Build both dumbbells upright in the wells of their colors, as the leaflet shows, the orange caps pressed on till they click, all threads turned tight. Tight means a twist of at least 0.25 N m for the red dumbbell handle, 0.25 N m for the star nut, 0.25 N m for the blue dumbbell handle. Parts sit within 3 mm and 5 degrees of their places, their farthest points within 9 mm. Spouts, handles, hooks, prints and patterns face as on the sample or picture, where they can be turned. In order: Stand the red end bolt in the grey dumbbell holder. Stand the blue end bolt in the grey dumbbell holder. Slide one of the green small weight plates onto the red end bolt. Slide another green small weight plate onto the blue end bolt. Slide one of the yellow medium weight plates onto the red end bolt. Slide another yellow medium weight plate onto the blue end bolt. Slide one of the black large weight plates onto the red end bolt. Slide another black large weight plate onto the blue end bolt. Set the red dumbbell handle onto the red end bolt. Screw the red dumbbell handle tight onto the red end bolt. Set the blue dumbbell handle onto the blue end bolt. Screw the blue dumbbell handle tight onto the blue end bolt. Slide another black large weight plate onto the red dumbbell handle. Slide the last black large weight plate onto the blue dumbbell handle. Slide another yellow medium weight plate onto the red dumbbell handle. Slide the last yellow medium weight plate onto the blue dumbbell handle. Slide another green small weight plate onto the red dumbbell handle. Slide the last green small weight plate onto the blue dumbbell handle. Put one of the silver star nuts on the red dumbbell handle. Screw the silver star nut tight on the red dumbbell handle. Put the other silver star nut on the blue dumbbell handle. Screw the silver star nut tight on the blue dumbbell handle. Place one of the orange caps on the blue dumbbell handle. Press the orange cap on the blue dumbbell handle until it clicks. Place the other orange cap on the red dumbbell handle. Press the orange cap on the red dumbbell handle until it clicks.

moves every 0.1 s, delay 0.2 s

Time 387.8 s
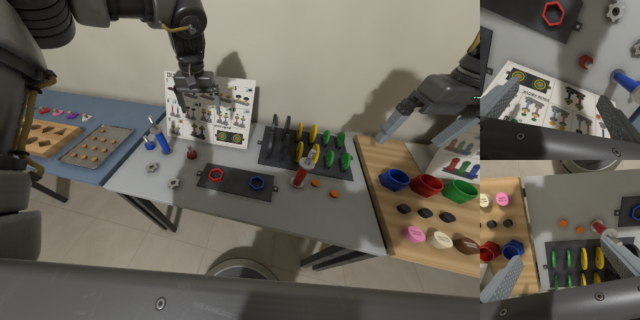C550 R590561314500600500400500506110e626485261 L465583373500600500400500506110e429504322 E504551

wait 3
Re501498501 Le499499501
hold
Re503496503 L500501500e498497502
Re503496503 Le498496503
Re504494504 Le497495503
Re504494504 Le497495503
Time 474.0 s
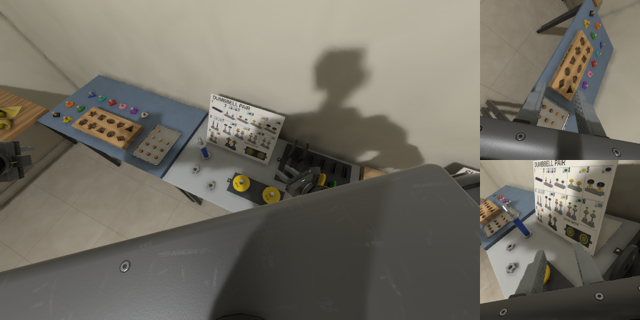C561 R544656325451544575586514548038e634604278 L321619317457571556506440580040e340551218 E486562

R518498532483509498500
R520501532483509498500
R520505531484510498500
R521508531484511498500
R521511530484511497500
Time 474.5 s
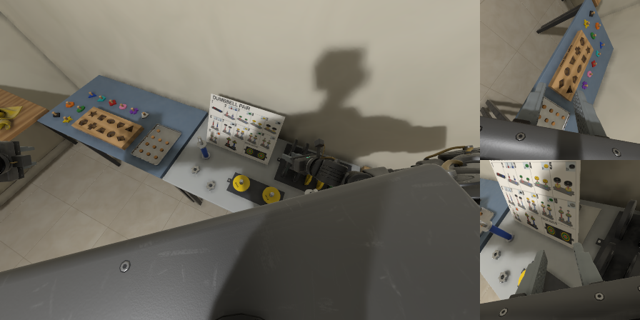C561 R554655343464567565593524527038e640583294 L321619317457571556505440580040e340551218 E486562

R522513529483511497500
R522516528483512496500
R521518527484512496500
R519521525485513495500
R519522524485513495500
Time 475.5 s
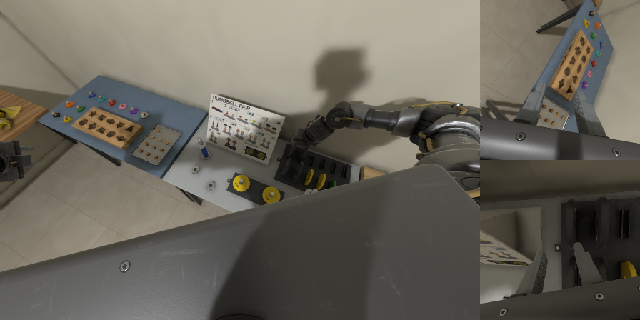C561 R572672369495594534596513477038e627579316 L321619317457571556506440580040e340551218 E486562

R509524515491510494500e467511521
R506515508495507496500
hold
R501500499
R500500499500500500500
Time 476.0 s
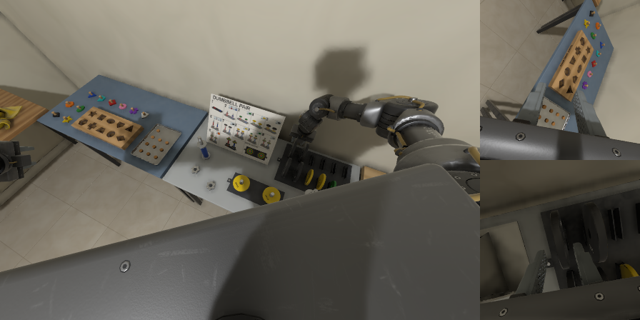C561 R577683376509598518591500459038e611584327 L321619317457571556505440580040e341551218 E486562

hold
hold
R499507501
R499515502500499501500
R499525501
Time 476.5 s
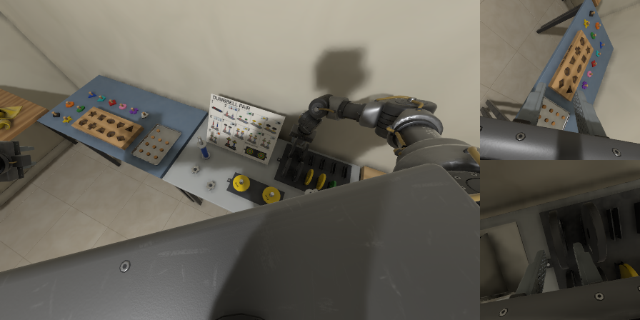C561 R577683376509598518591500459038e611585327 L321619317457571556505440580040e340551218 E486562

R500529501
R500526500
R500516500500500500500
R500507500
hold
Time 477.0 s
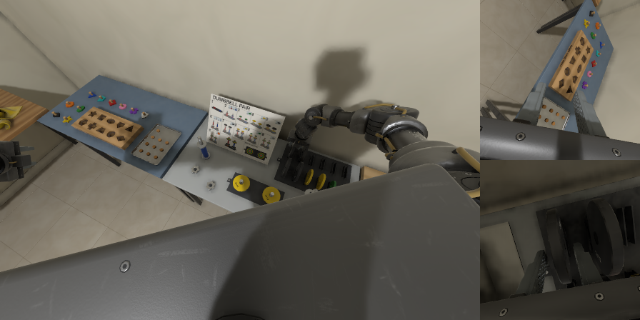C561 R577695376508598518592500460038e606590327 L321619317457571556506440580040e340551218 E486562

hold
R500499500500500500462
hold
hold
R500500500
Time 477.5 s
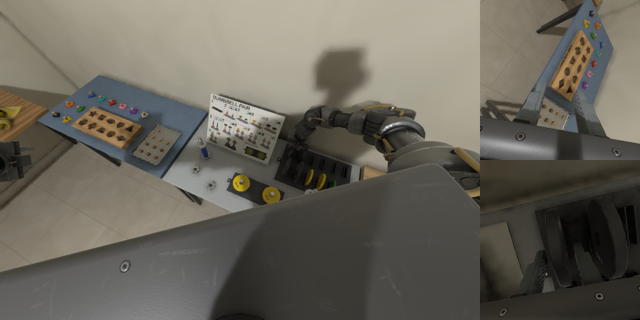C561 R577696376508598518592500460025e606591327 L321619317457571556506440580040e340551218 E486562

hold
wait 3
R500487500
R500472500
R500454501
R498443497501502500500
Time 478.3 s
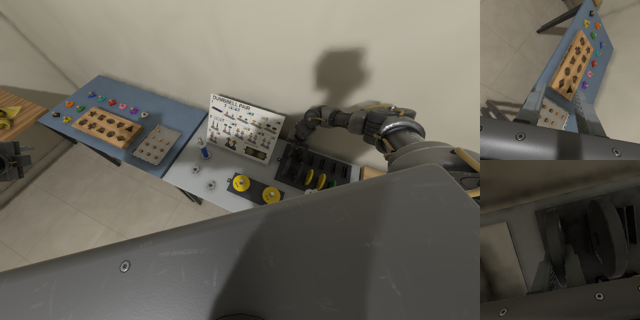C561 R577694376508598517592500460013e607589327 L321619317457571556506440580040e340551218 E486562

R497446494499508498500
R497457492498515495500
R496470491496519494500e484484517
R496475492496519494500e482479519
R495477491495519495500e480477520
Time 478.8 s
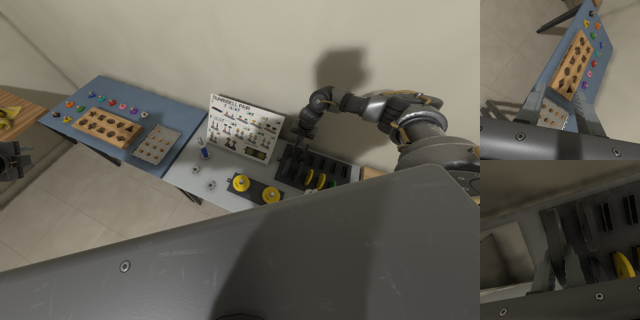C561 R576672373514598513585495448013e609579331 L321619317457571556506440580040e340551218 E486562

R495478489495519495500e481478518
R494478487495520495500e480478517
R494479486495520495500e480478516
R492480486494520496500e481479514
R491481486494520496500e481478513
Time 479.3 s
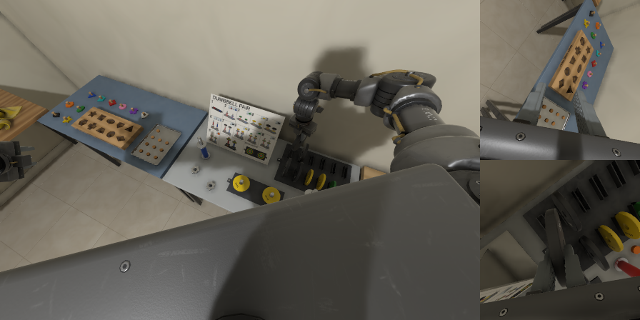C561 R574664368523597499566484426013e601571337 L321619317457571556506440580040e340551218 E486562

R490482485494519496500e481479512
R490483484493519497500e482480511
R488485483493519498500e484483509
R488485483493520498500e486484508
R487486482493520498500e488485507
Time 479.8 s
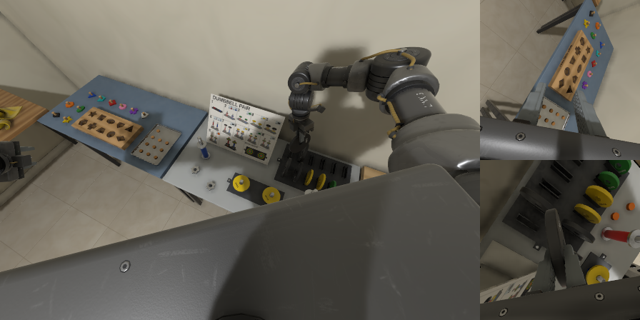C561 R569656360525594478534471411013e592560344 L321619317457571556506440580040e340551218 E486562

R486487482493519499500e490485505 Le500501501
R485489482493519499500e492484503
R485490482492519500500e494486502
R485491482492519500500e496488501
R484491482492519501500e501492500
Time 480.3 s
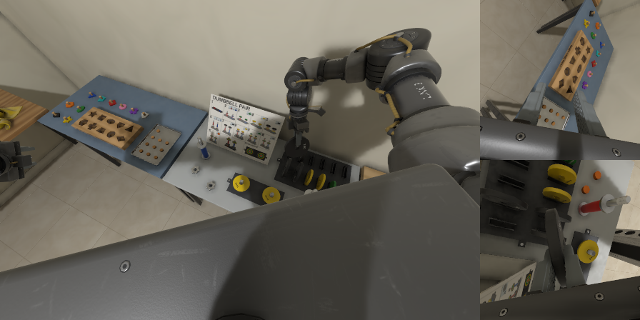C561 R563652352516590460502459409013e588554346 L321619317457571556506440580040e340552218 E486562

R484493483492519502500
R483494483492519502500
R483496483493519502500
R483496483493519503500
R483497483493519504500
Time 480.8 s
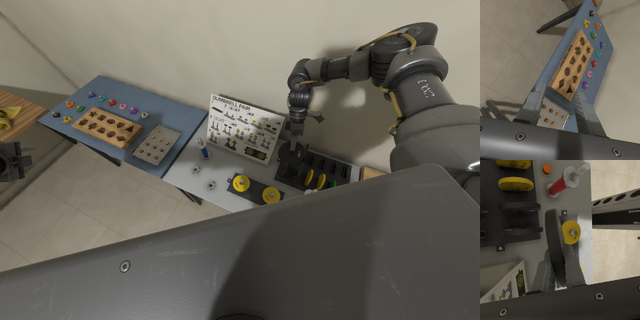C561 R556650344500585447477449417013e591554345 L321619317457571556505440580040e340552218 E486562

R482497484493519505500
R482498484493519505500
R482499484493519505500
R481501485494520505500
R481501486494520506500
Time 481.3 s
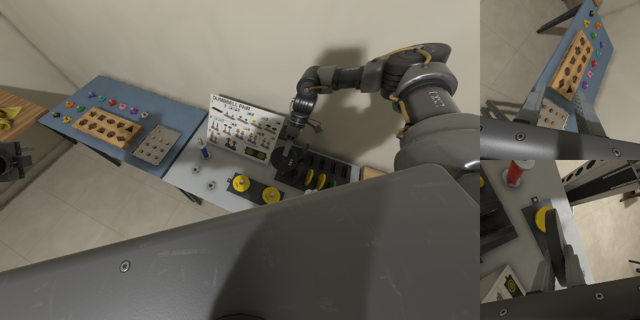C561 R547650336476579443455439435013e601560340 L321619317457571556506440580040e340552218 E486562

R482501487494519507500
R483502488495519507500
R482503488496519507500
R482503488496519508500
R482504489496519508500
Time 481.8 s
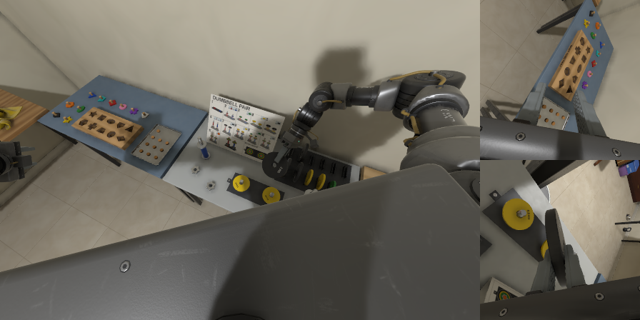C561 R538652330451570448443430458013e614570331 L321619317457571556506440580040e340552218 E486562

R483505490497519508500
R483505491497519509500
R484505491498519509500
R484506492499519509500
R484506492499519509500
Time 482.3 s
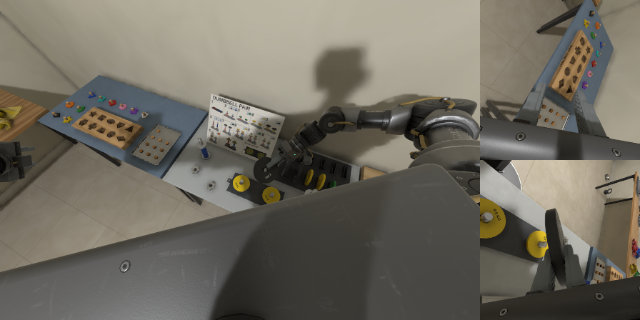C561 R529656324429561466441421482013e624579319 L321619317457571556506440580040e340552218 E486562

R485507493499519509500
R485507494500519509500
R486508494501519509500
R485508494501519509500
R486509495502519509500e497527479
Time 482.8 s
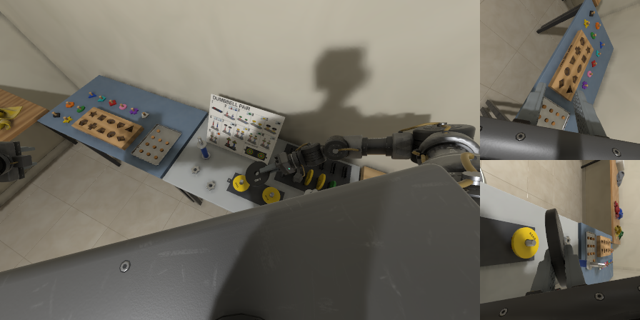C561 R522661321414551491449414501013e629588307 L321619317457571556506440580040e340552218 E486562

R486508496503519509500e494529479
R487510496503519509500
R488509497503519508500
R489510497504519508500
R489511497505519508500
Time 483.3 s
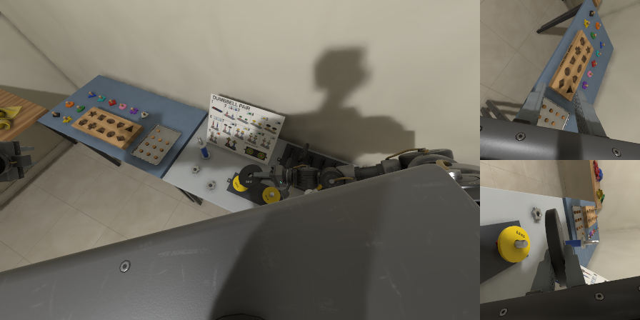C561 R514668319411538526464408515013e626605294 L321619317457571556506440580040e340552218 E486562

R490512498505519507500
R490511499505519507500
R491511499506519507500
R491512499507520507500
R492513500507520506500e459532464
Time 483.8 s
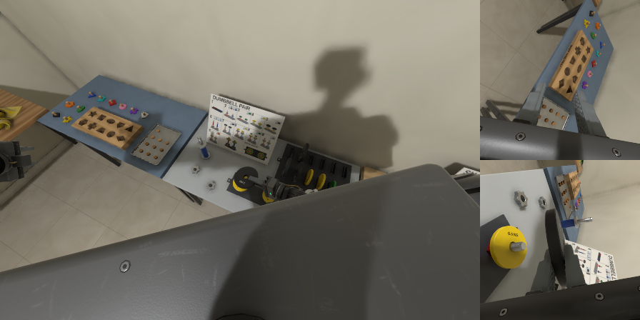C561 R509675318422527556480404518013e614624277 L321619317457571556505440580040e340552218 E486562

R492513500507519505500
R493514501507519505500
R494514502508520504500
R495515502508520504500
R495516502508518503500
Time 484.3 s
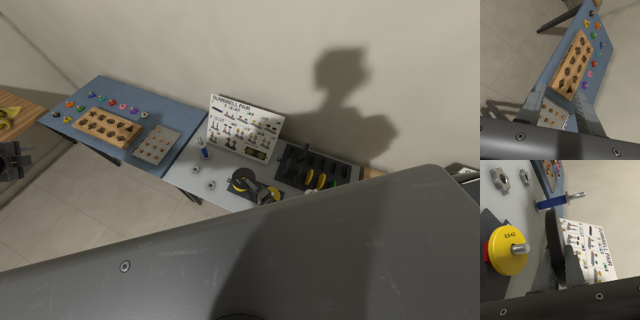C561 R506682319440516579492401513013e597635262 L321619317457571556505440580040e340552218 E486562

R493519503506514502500
R492520503504508501500
R494513502
hold
hold
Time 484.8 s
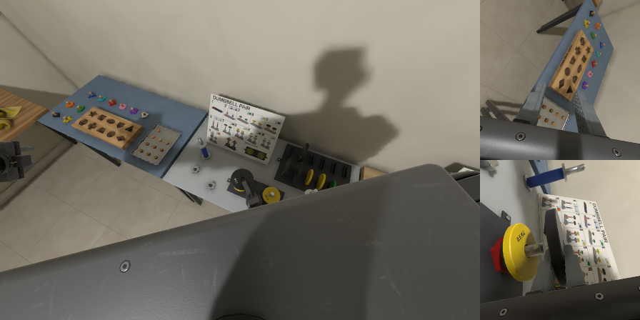C561 R503693320463506593498400505013e567642249 L321619317457571556505440580040e341552218 E486562

hold
hold
R500498499503500501500
R501499498504500501500
R501502498
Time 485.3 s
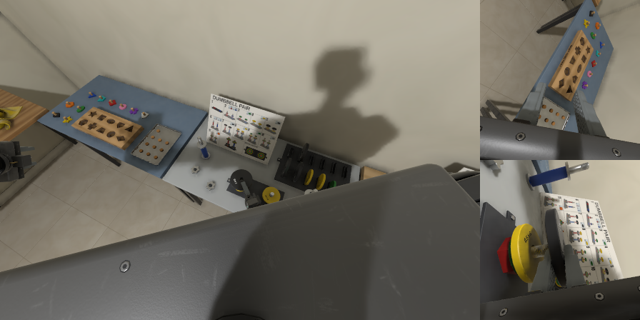C561 R503694320463506593498400506013e567642249 L321619317457571556506440580040e340552218 E486562

R502506499
R501508500
R500508500
R500507500
R500504500501500501510
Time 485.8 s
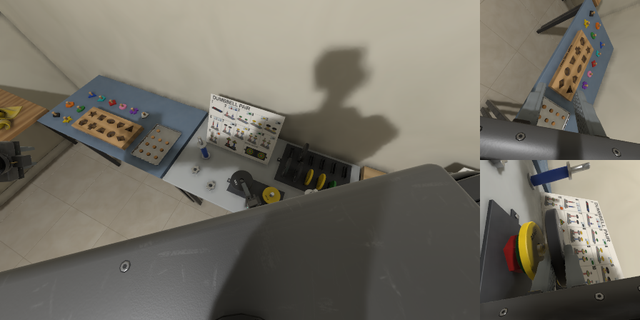C561 R503697320463504593498400503013e562643248 L321619317457571556506440580040e340552218 E486562

R500500500502500501505
R500496499
hold
R501496498501500500500
R503497493
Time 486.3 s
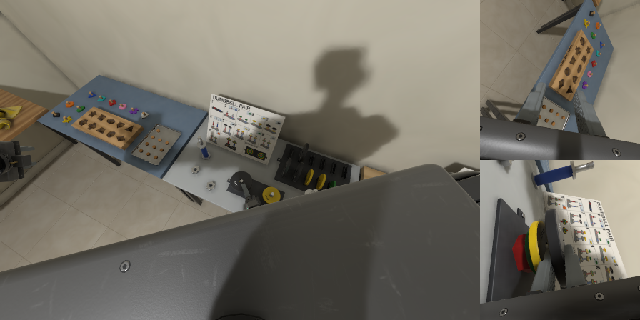C561 R503700320463503593499400503013e558642247 L321619317457571556505440580040e340552218 E486562

R506497486
R509497479
R509498477
R507499482
R504499489501500500529
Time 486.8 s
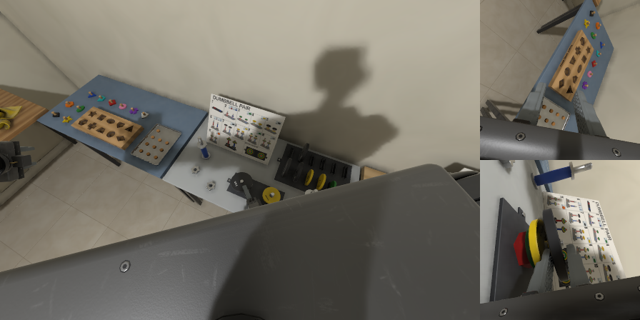C561 R505699315463503593499400503019e561642243 L321619317457571556505440580040e341552218 E486562

hold
hold
hold
hold
hold
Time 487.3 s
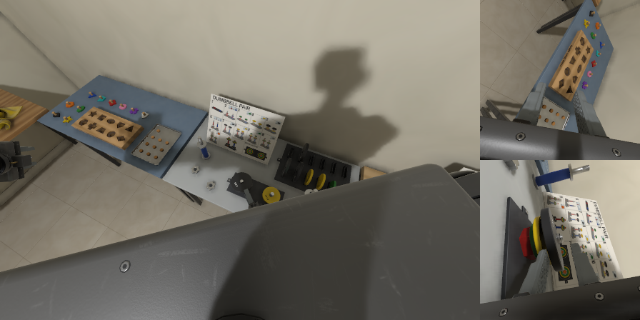C561 R507699312463503593498400502047e561642242 L321619317457571556505440580040e341552218 E486562

hold
hold
R505498488
R511494478
R522483479e541495482
R531472492500500500500e560492491
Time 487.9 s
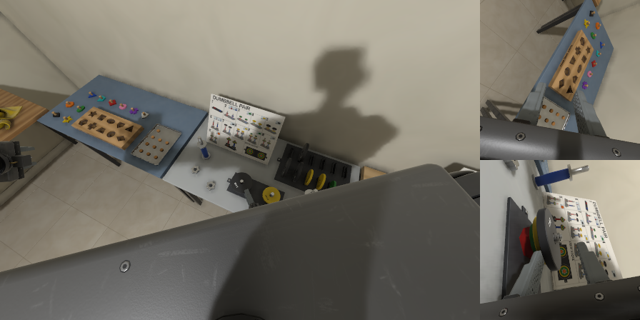C561 R508698308463503593498400502048e564641239 L321619317457571556505440580040e341552218 E486562

R535467508498499499500
R534469518495497498500
R529474523490495495500
R526478523487494492490
R524481522485493491500
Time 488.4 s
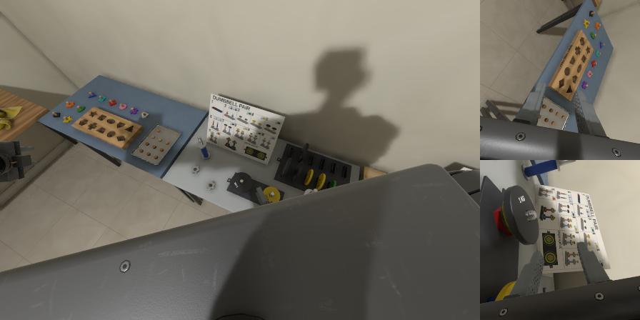C561 R523684311461511591495401510048e596635243 L321619317457571556506440580040e340552218 E486562

R525483523485492490500
R526484524485492490500
R526486525486492489500e545464543
R526488525486492489500
R527489526486492488500
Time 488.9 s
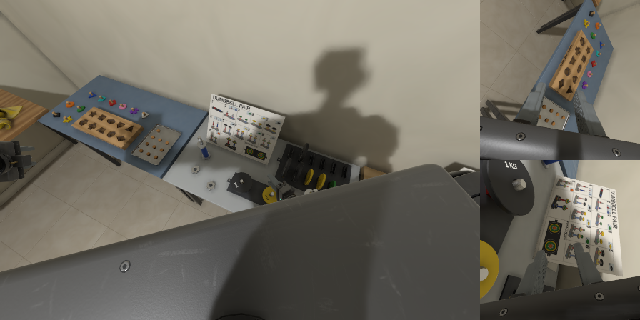C561 R536676323454541579475409533038e623620261 L321619318457571556506440580040e340552218 E486562

R528490526487492488500
R529491526487492487500
R530494526487492486500
R531495527487493486500
R531497527488493486500
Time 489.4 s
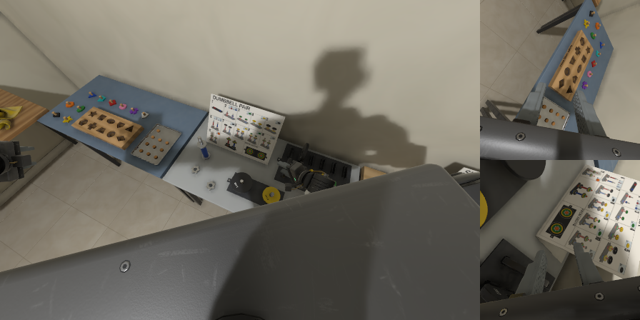C561 R548671335456564563454424545038e636602278 L321619318457571556506440580040e340552218 E486562

R531499526488492485500
R532501526489492485500
R533503526489492484500
R533506526489493484500
R533508526490493484500
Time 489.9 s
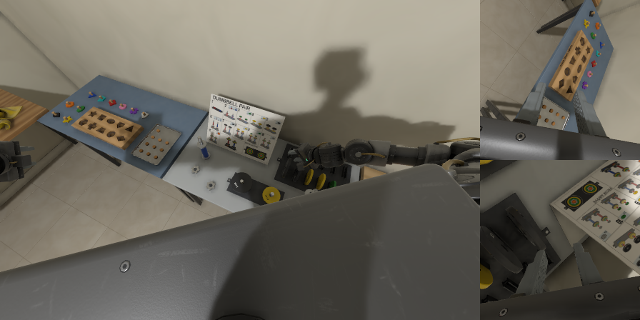C561 R566670350470586542429451551038e639583296 L321619317457571556505440580040e340552218 E486562

R533511525490492483500e483500528
R532513524491492483500
R531515524491492483500
R530519523492493483500
R527519520494494485500
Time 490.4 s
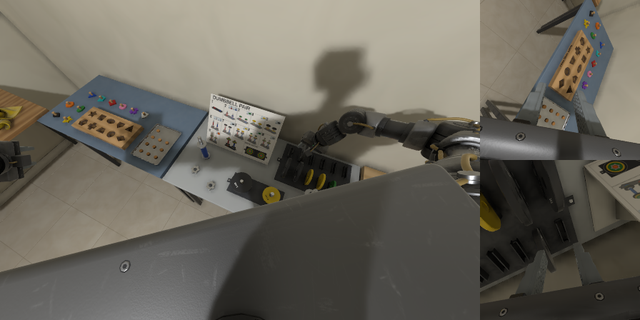C561 R583676363492597525413481546038e631583308 L321619317457571556506440580040e340552218 E486562

R522519516496495488500
R513512509498497492500
R504505503
hold
hold
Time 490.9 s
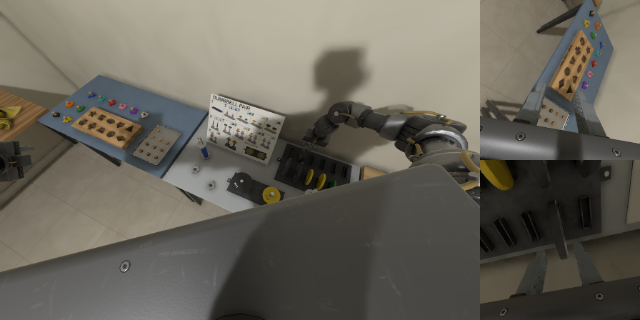C561 R592683369508598518409500540038e623587315 L321619317457571556506440580040e340552218 E486562

R500500500
R500502500
R500508501499500500500
R499515502
R499524502
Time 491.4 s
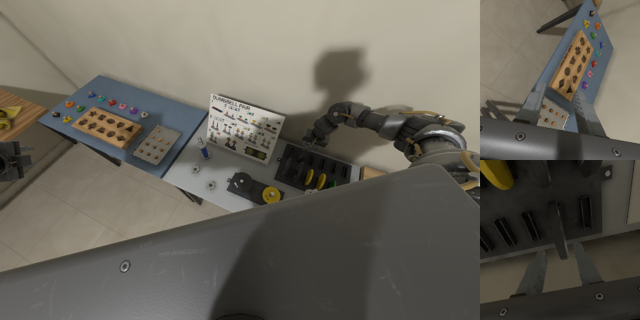C561 R592683369508598519409500540038e623587315 L321619317457571556506440580040e340552218 E486562

R499530500
R500526500
R501516500
R500507500
hold
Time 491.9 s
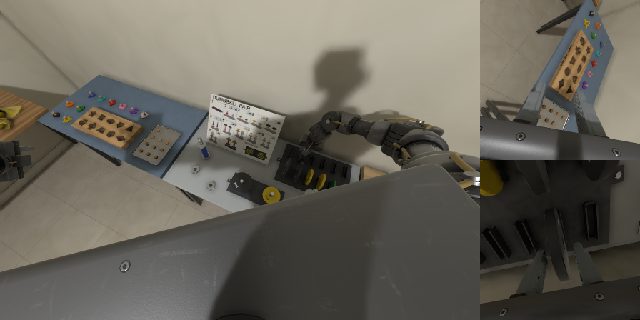C561 R591695370508598518409500540038e618594316 L321619317457571556506440580040e340552218 E486562

hold
R501499500500500500462
hold
hold
R500500500
hold
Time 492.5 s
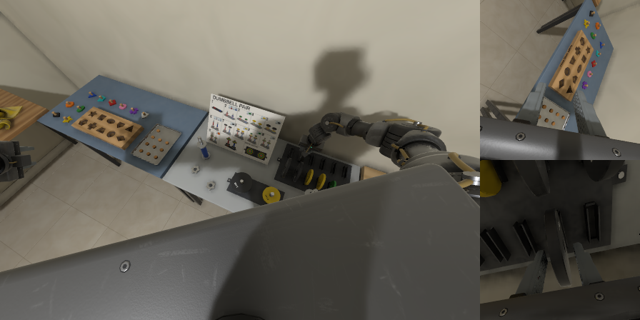C561 R591696370508598518409500540030e618594316 L321619317457571556505440580040e340552218 E486562

hold
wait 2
R499487500
R499472500e510483502
R498455501501501501500e517474501
R495444498502501503500
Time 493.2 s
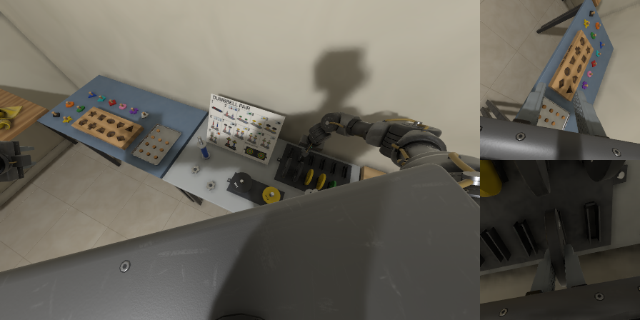C561 R591695369508598517408500540013e618594315 L321619317457571556506440580040e340552218 E486562

R487448492505503509500
R479457488508504514500
R474467484509505517500
R472469483509505518500
R470472480509505518500
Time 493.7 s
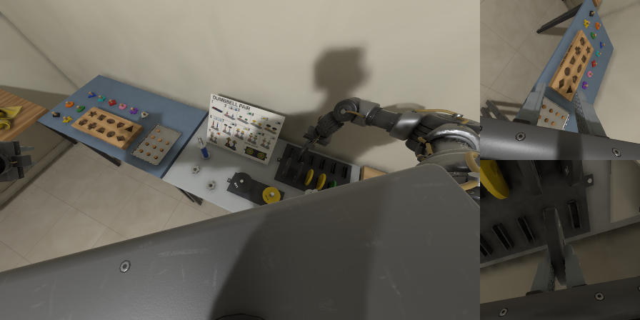C561 R587674367498597522411488543013e629583311 L321619317457571556505440580040e340552218 E486562

R469473478510505518500
R468475476510506518500
R469475475511506518500
R470478473511505518500
R471479473511504518500
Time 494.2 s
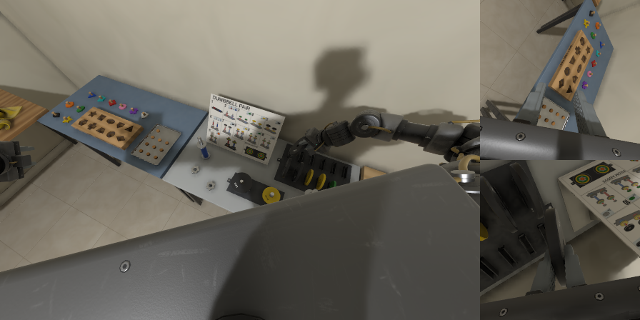C561 R572662357472588538423456546013e640577298 L321619317457571556506440580040e340552218 E486562

R471481471511504518500
R472483470512505518500
R473487467512505518500
R475489466512504517500e496528478
R478494465512504516500
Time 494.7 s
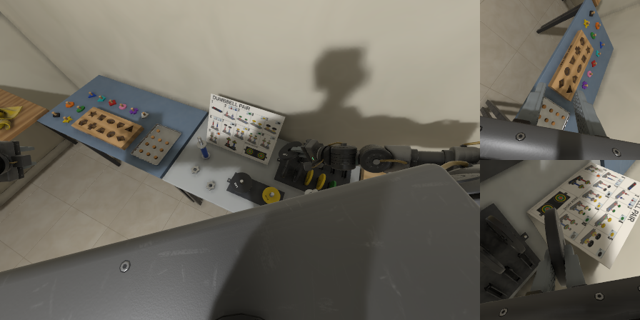C561 R558654343453568556444428541013e646577286 L321619317457571556506440580040e340552218 E486562

R480497465513505516500
R483503465513505516500
R486507465514504517500
R489512466514504516500
R491516469514504515500
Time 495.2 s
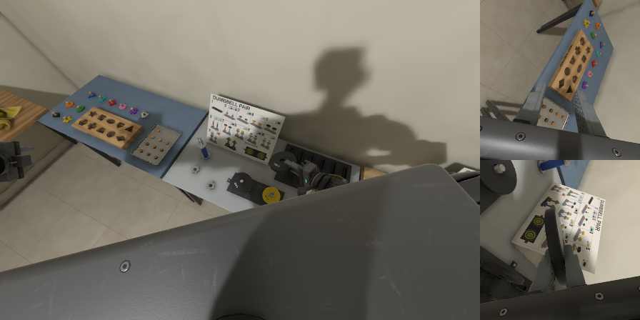C561 R547653324442537572472407525013e640599269 L321619317457571556506440580040e340552218 E486562

R493523470513503514500
R495529472512502512500
R496538474508501507500
R497546478e466530477
R498551485e464528483
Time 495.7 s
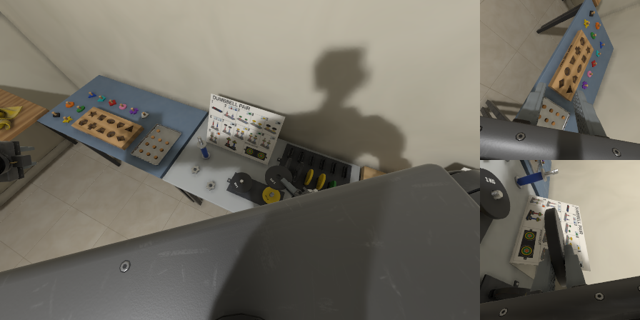C561 R544666309441507580495400506013e626617251 L321619317457571556506440580040e340552218 E486562

R499550491501500501500e461528485
R499544497e462525487
R498534500e466521491
R498519502
hold
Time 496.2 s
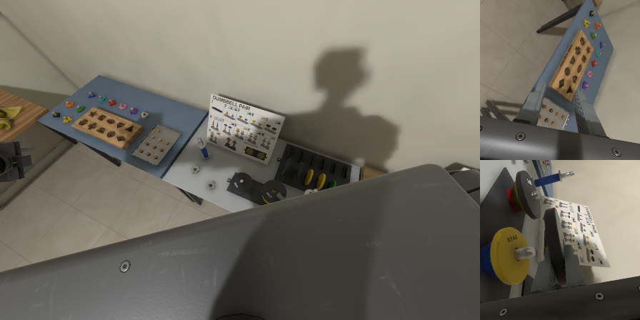C561 R543690304441506580496400504013e608629244 L321619317457571556506440580040e340552218 E486562

hold
hold
hold
hold
hold
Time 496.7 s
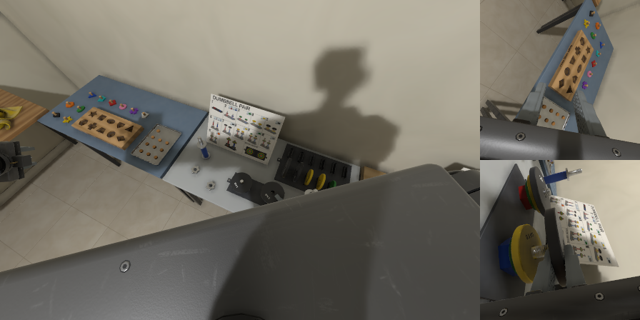C561 R543694304441506580496400505013e606631244 L321619317457571556506440580040e340552218 E486562

hold
R500496499
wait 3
R500499500502501502500
R501501500
R501504500502501502500
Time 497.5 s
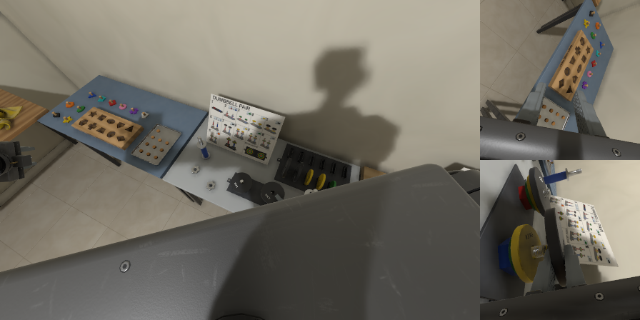C561 R543694304441506580496400505013e607630244 L321619317457571556506440580040e340552218 E486562

R501506500
R500508500
R500508500
R499506500
R499505500502500501510
